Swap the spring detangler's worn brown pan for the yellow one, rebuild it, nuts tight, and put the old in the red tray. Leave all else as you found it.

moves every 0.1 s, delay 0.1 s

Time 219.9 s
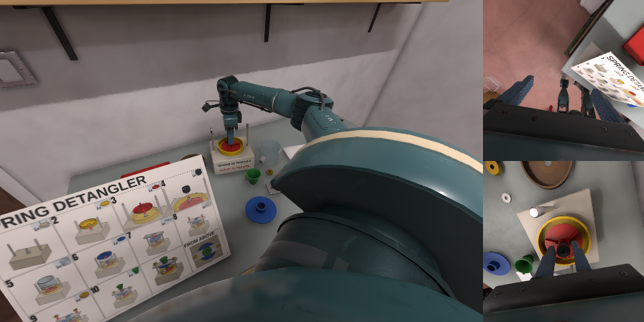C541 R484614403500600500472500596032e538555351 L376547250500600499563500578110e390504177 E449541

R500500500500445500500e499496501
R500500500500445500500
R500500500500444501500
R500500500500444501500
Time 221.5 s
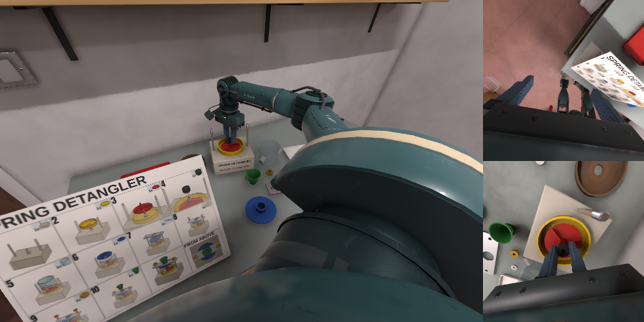C541 R484615403500600500428500569023e538555351 L376547250500600499563500578110e390504177 E449541

R500501500499555500500
R500501500499555500500
R500501500499556500500e499497501
R500501500499556500500
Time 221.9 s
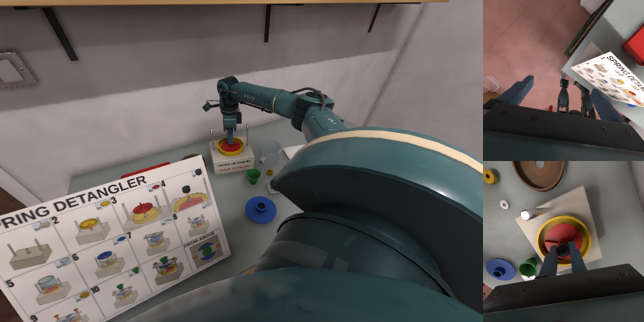C541 R484615403500600501503499600023e538555351 L376547250500600499563500578110e390504177 E449541

R500501500499555500500
R500501500499555500500
R500501500498555500500
R500501500498555500500
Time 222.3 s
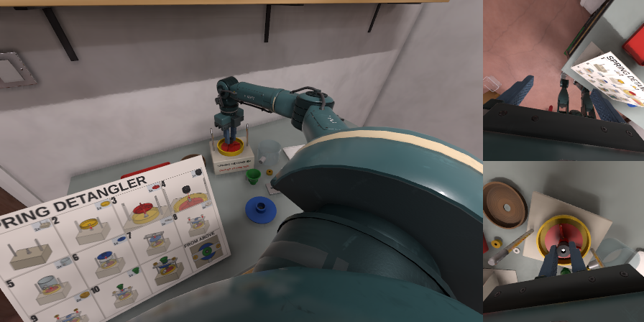C541 R484615403500600501576499564023e538555351 L376547250500600499563500578110e390504177 E449541

R500501500499555500500
R500501500499556500500
R500501500499556500500
R500501500499555500500
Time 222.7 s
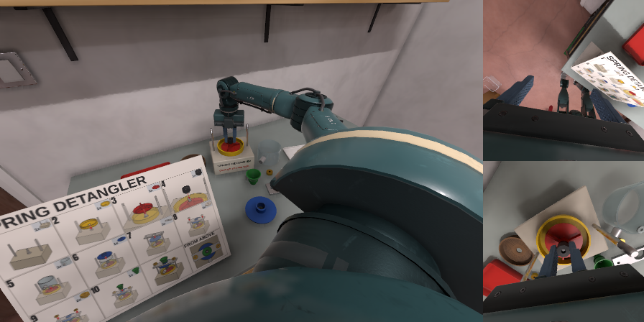C541 R484615403500600500599500486023e538556351 L376547250500600499563500578110e390504177 E449541

R500501500499555500500
R500501500499555500500
R500501500499555500500
R500501500499555500500
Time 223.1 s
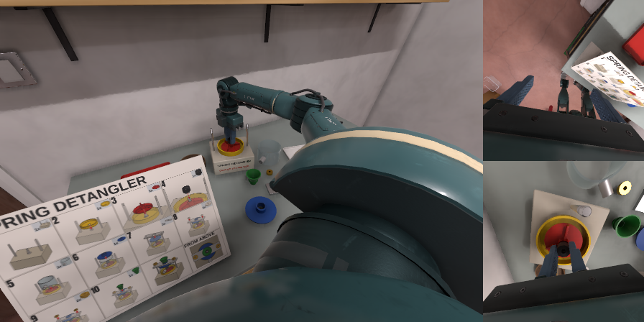C541 R484615403500600501556500417023e538556351 L376547250500600499563500578110e390504177 E449541

R500501500499555500500
R500501500499552500500
R500501500499533500500
hold
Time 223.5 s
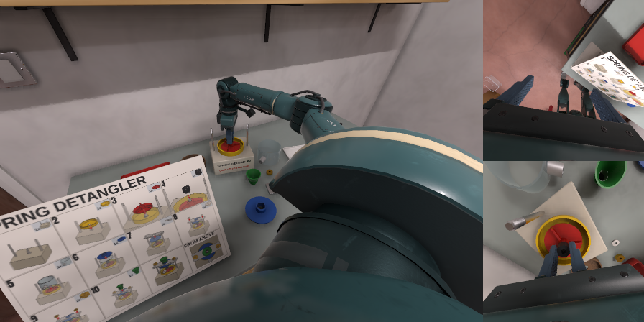C541 R484615403500600501478501402023e538557351 L376547250500600499563500578110e390504177 E449541

hold
hold
R500501500499497501510
R500501500499491501509
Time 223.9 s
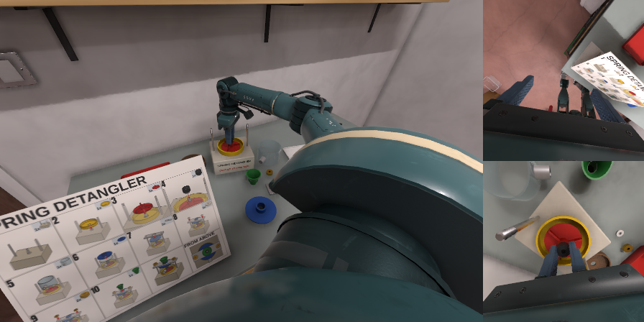C541 R484615403500600501469501405023e537557351 L376547250500600499563500578110e390504177 E449541

R500500500500473500500
R500499500500454500500
R500499500500446500500
R500500500500445500500
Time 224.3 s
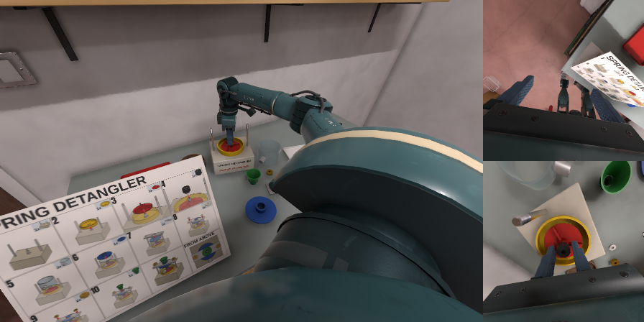C541 R484615403500600500508500400032e537557351 L376547250500600499563500578110e390504177 E449541

R500500500501445501500
R500500500501445501500
R500500500500445500500
R499500500500445500500e499494501
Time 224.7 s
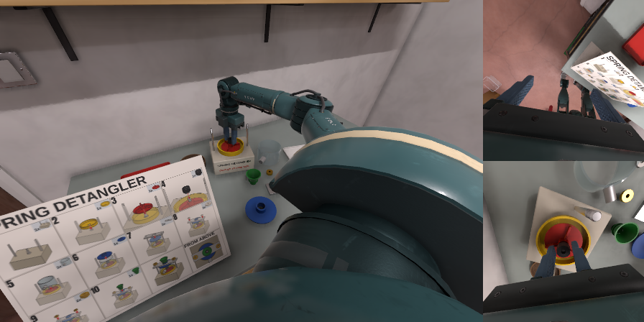C541 R484615403500600500579500439032e538557351 L376547250500600499563500578110e390504177 E449541

R500500500501445500500
R500500500501445501500
R500500500500444500500
R500500500500444500500
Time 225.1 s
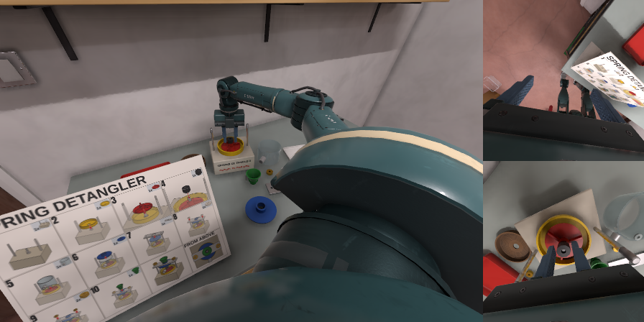C541 R484615403500600500598500518032e538555351 L376547250500600499563500578110e390504177 E449541

R500500500501445500500
R500500500501445501500
R500500500500445501500
R500500500500445500500
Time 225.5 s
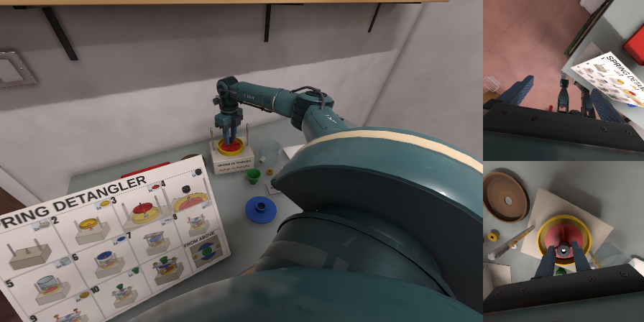C541 R484615403500600500552500585032e538555351 L376547250500600499563500578110e390504177 E449541

R500500500501445500500
R500500500501445500500
R501500500500445500500
R500500500500445500500
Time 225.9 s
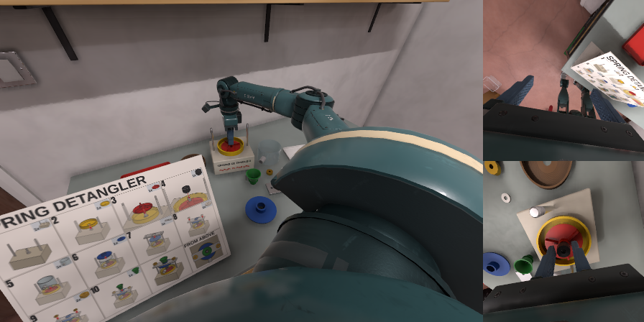C541 R484615403500600500472500596032e538555351 L376547250500600499563500578110e390504177 E449541

R500500500500444500500
R500500500500444501500
R500500500500445501500
R500500501501445500500
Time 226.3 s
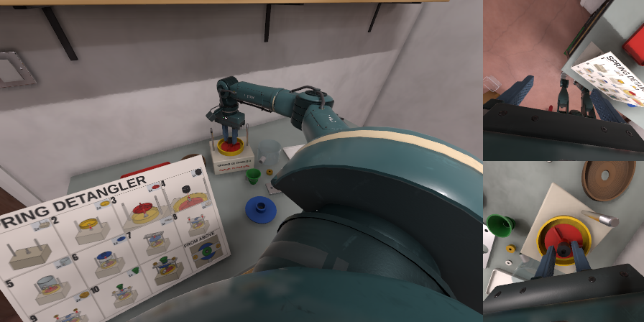C541 R484615403500600500410500543032e538554351 L376547250500600499563500578110e390504177 E449541

R500500500501445500500
R499500500500449500486
R500500500500471500500
R500500500500498500500
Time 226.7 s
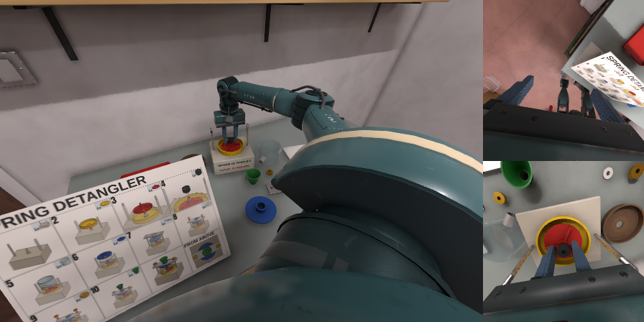C541 R484615403500600500407500464031e538554351 L376547250500600499563500578110e390504177 E449541

R500500500500526500500
R500500500500546500500
R500500500499554500500
R500500500499555500500
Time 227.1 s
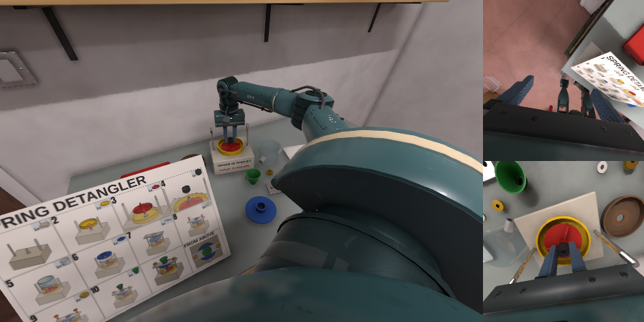C541 R484615403500600500400500493023e538554351 L376547250500600499563500578110e390504177 E449541

R500500500499555500500e499497501
R500500500499555500500
R500500500499555500500
R500500500499555500500
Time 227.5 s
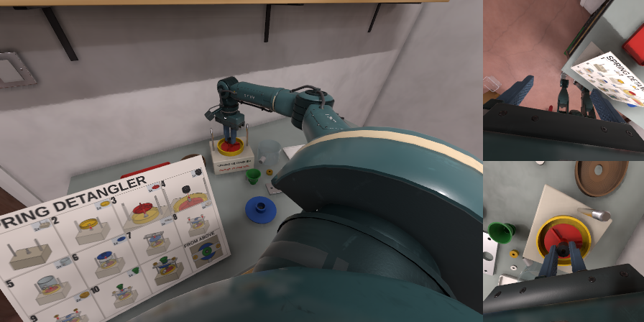C541 R484615403500600500428500569023e538554351 L376547250500600499563500578110e390504177 E449541

R500500500499555500500
R500500500499556500500
R500500500499556500500
R500500500499555500500
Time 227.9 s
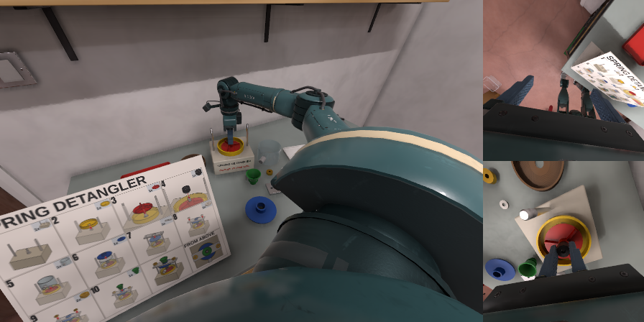C541 R484615403500600501503499600023e538555351 L376547250500600499563500578110e390504177 E449541

R500500500499555500500
R500500500499555500500
R500500500498555500500
R500500500498555500500
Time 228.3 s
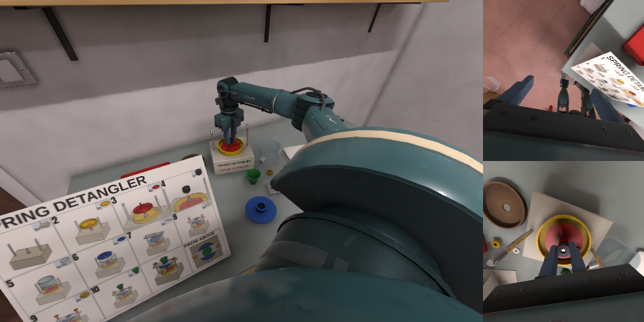C541 R484615403500600501576499564023e538555351 L376547250500600499563500578110e390504177 E449541

R500500500499555500500
R500500500499555500500
R500500500499556500500
R500500500499556500500
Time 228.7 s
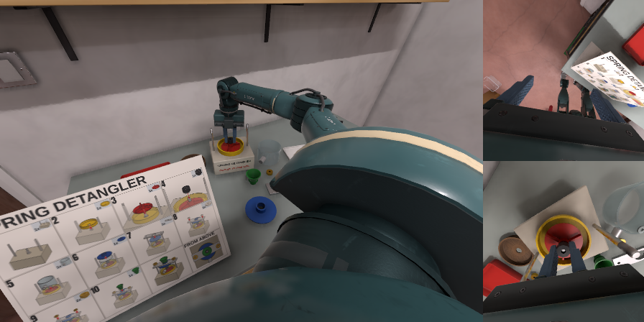C541 R484615403500600500599500487023e538556351 L376547250500600499563500578110e390504177 E449541

R500500500499555500500
R500500500499555500500
R500500500499555500500
R500500500499555500500
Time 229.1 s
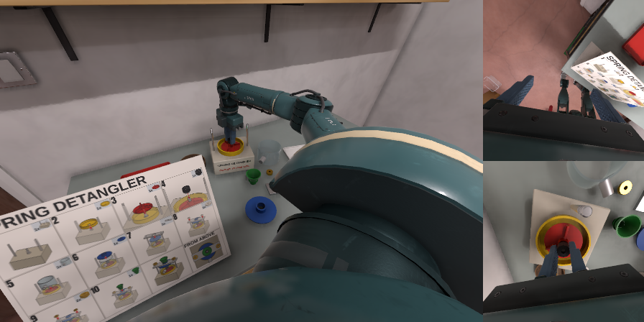C541 R484615403500600501556500417023e538557351 L376547250500600499563500578110e390504177 E449541

R500500500499555500500e499498501
R500500500499552500500
R500500500499532500500
R500500500499511500500
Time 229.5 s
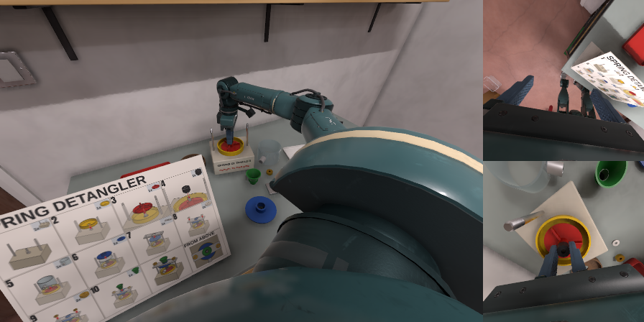C541 R484615403500600501478501402023e538556351 L376547249500600499563500578110e390504177 E449541

hold
hold
R500500500499497500510
R500500500499491500509
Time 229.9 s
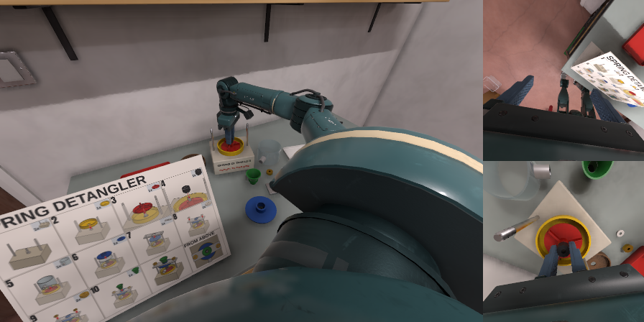C541 R484615403500600501469501405023e538556351 L376547250500600499563500578110e390504177 E449541

R500500500500473500500
R500500500500455501500
R500500500500446501500
R500500500500444500500
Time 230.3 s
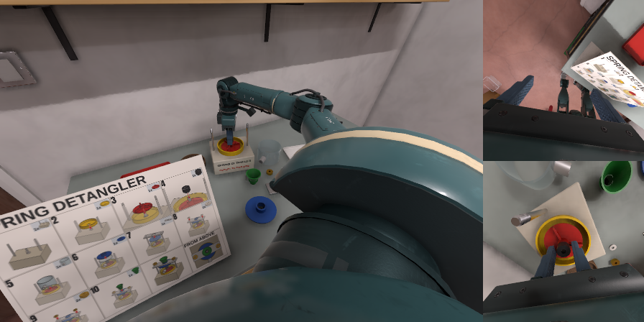C541 R484615403500600500507500400032e538556351 L376547250500600499563500578110e390504177 E449541

R500500500501445500500
R500500500501445500500
R501500500501445500500
R500500500500445500500
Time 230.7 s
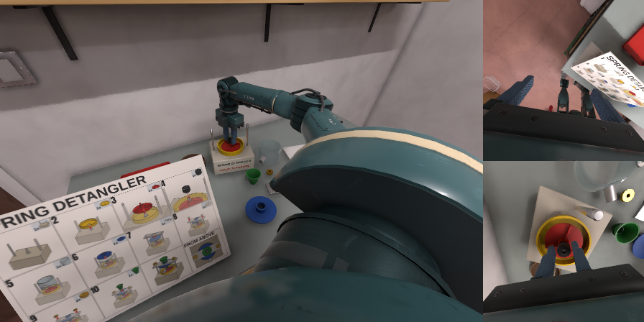C541 R484615403500600500579500439032e538556351 L376547250500600499563500578110e390504177 E449541

R500501500500445500500
R500501499500444500500
R500500500501444501500
R500499500501445501500
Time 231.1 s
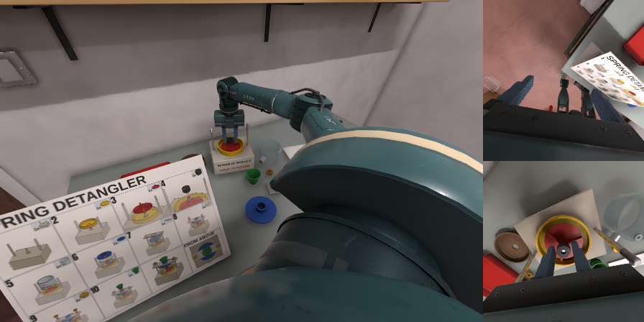C541 R484615403500600500598500518032e537556351 L376547250500600499563500578110e390504177 E449541

R500500500500445500500
R500500500500445500500
R500500500500445500500
R500500500501445500500
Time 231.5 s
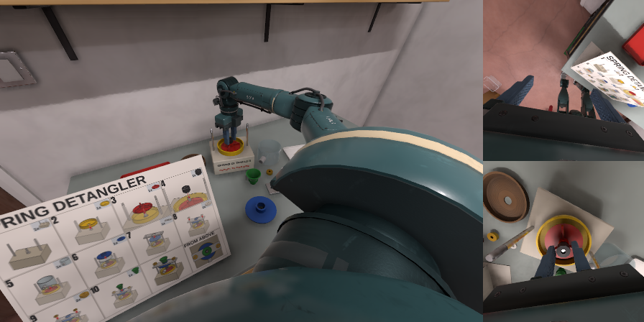C541 R484615403500600500552500585032e537555351 L376547250500600499563500578110e390504177 E449541

R500500500501445501500
R500500500500445501500e500495501
R500500500500445500500
R500499500501445500500
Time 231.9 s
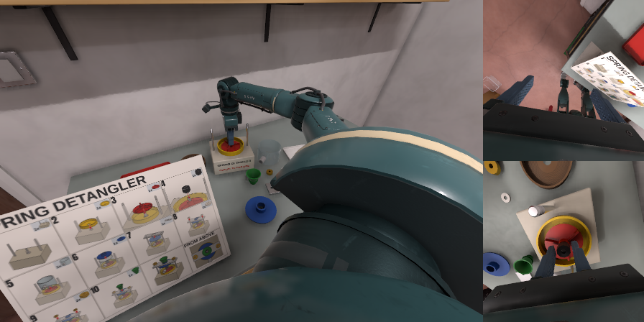C541 R484615403500600500472500596032e538555351 L376547250500600499563500578110e390504177 E449541

R500500500501444500500
R500500501500445500500
R500500500500445500500
R500500500500445500500
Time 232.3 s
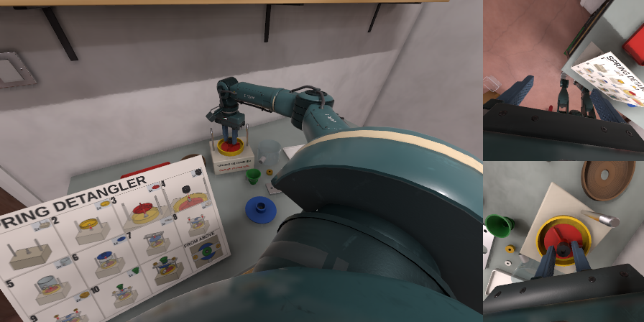C541 R484615403500600500410500543032e538554351 L376547250500600499563500578110e390504177 E449541

R500500500500445500500
R500500500500449500483
R500500500500471501500
R500500500500497500500
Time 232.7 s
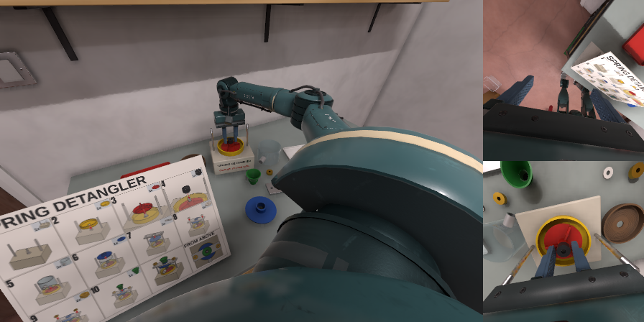C541 R484615403500600500406500465027e537554351 L376547250500600499563500578110e390504177 E449541

R500500500500525500500
R500500500500545500500
R500500500500553500491
R500500500500554500500
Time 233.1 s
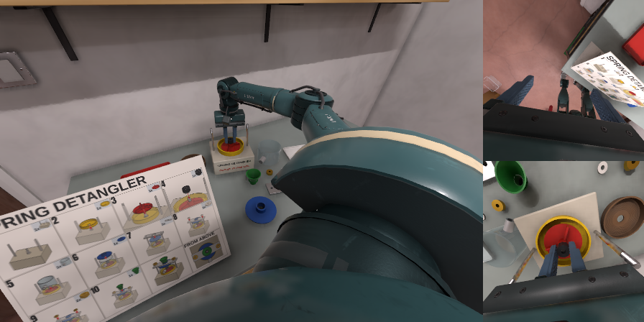C541 R484615403500600500400500492022e538554351 L376547250500600499563500578110e390504177 E449541

R500500500499554500500
R500500500499554500500
R500500500499555500500
R500500500499555500500
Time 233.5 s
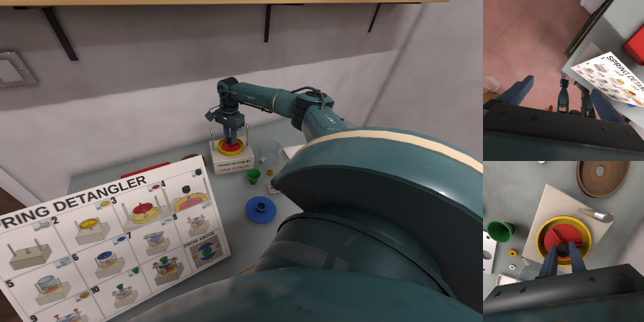C541 R484615403500600500426500568022e538555351 L376547250500600499563500578110e390504177 E449541

R500500500499554500500
R500500500499554500500
R500500500499554500500
R500500500499554500500e497498502
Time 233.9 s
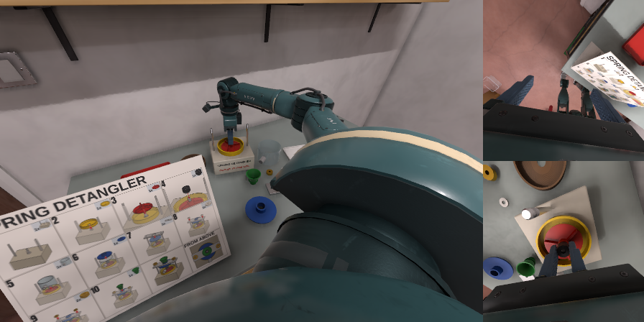C541 R484615403500600501500499600022e538556351 L376547250500600499563500578110e390504177 E449541

R500500500498555500500
R500500500499555500500
R500500500499554500500
R500500500499550500500
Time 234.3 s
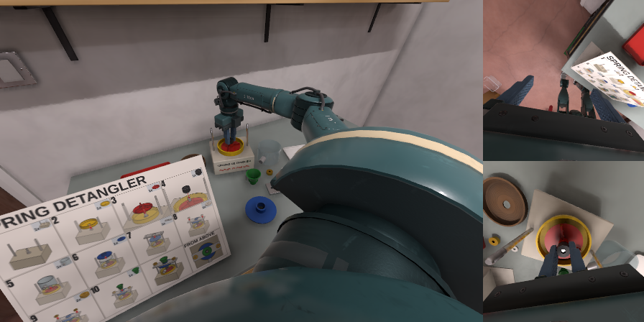C541 R484615403500600501573499568022e538555351 L376547250500600499563500578110e390504177 E449541

R500500500499532500500
hold
hold
hold
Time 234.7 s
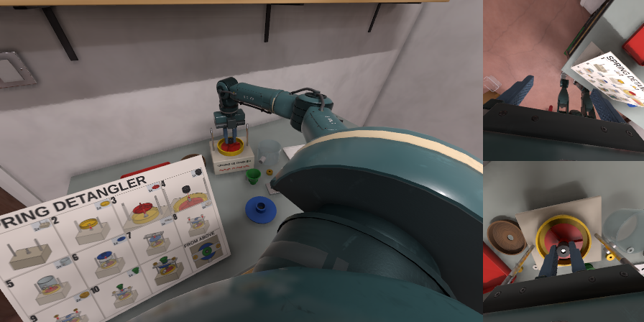C541 R484615403501600501596499527022e538556351 L376547250500600499563500578110e390504177 E449541

R500500500499504501500
R500500500499507501500
R500500500500509500500
R500500500500508500500
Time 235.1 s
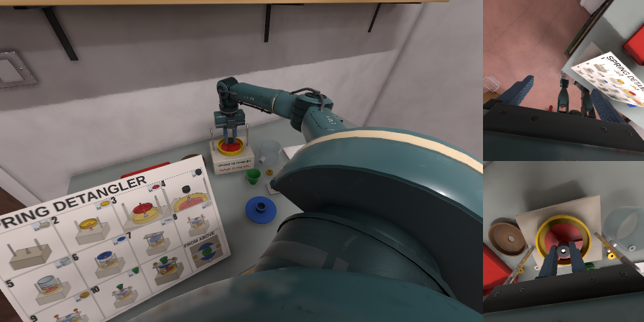C541 R484615403500600500597500523022e538556351 L376547250500600499563500578110e390504177 E449541

R500500500500505501500
hold
hold
R500500500499502500512
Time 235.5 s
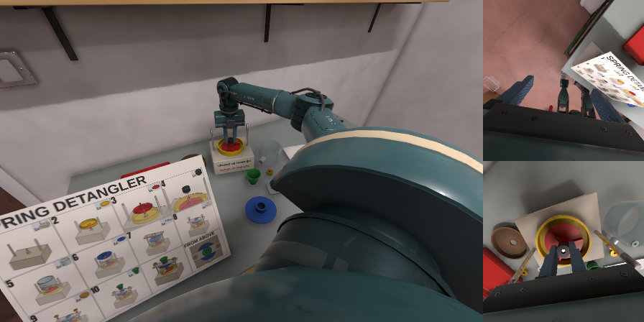C541 R484615403500600501599500517022e538556351 L376547250500600499563500578110e390504177 E449541

hold
hold
hold
hold
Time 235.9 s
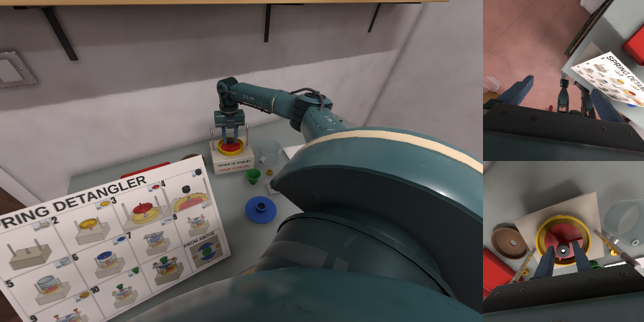C541 R484615403500600500599500515034e537556351 L376547250500600499563500578110e390504177 E449541

hold
R500488500
R500474500
R500461500
R500454500
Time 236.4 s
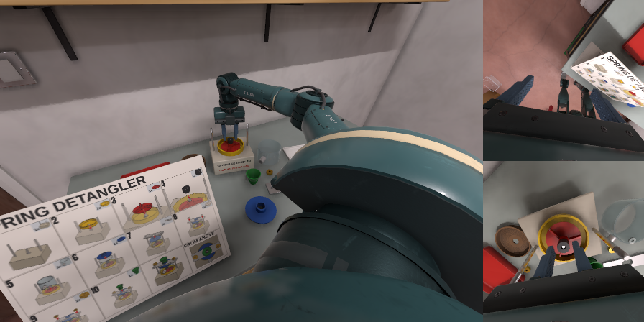C541 R484610403500600500599500515034e538554351 L376547250500600499563500578110e390504177 E449541

R501450500
R503451500500499500540
R515459501500492500540
R529471503500483500540
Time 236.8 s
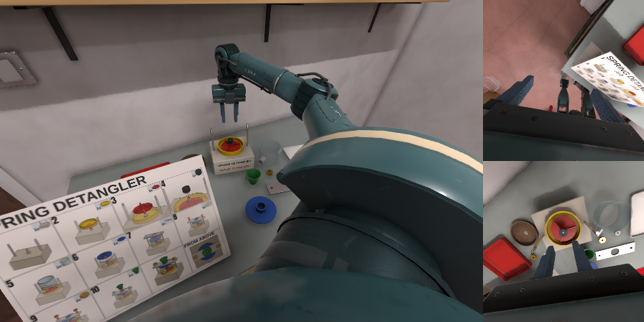C541 R485589403500600500599500515038e537547352 L376547250500600499563500578110e390504177 E449541

R540490505500477500540
R545507505500474500540
R544520505500474500540
R541527505500475500536
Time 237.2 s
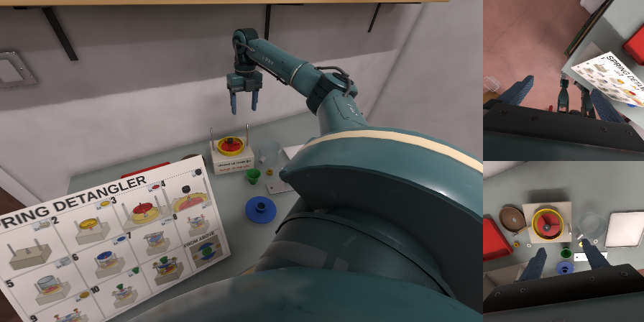C541 R501583405500600500589500546074e548545350 L376547250500600499563500578110e390504177 E449541

R539530505500476500500
R538531505500476500500
R533533505501478500500
R526536504501482501500
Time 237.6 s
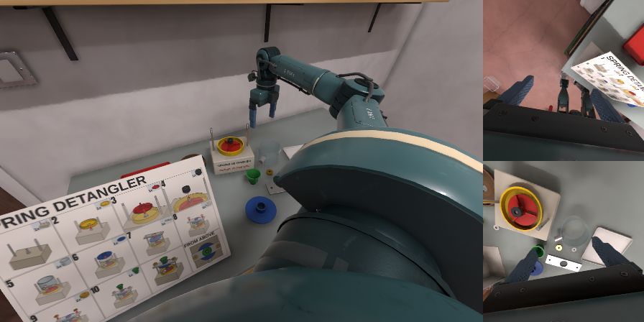C541 R518596407500600500566500575110e560547345 L376547250500600499563500578110e390504177 E449541

R517538502500490500500
R510538501500497500500
R504534501
R501526501
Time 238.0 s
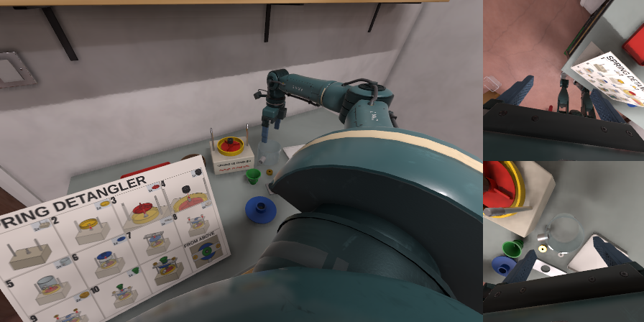C541 R527612408500600500552500585110e563548344 L376547250500600499563500578110e390504177 E449541

R499514500
hold
hold
R500500500
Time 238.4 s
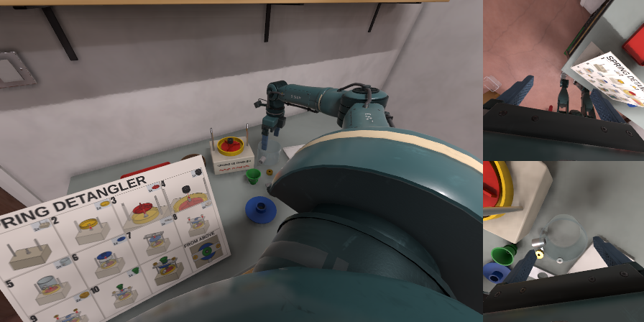C541 R527619408500600500552500585110e562550344 L376547250500600499563500578110e390504177 E449541

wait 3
R500509500
R500517501
R500520501
R500518500
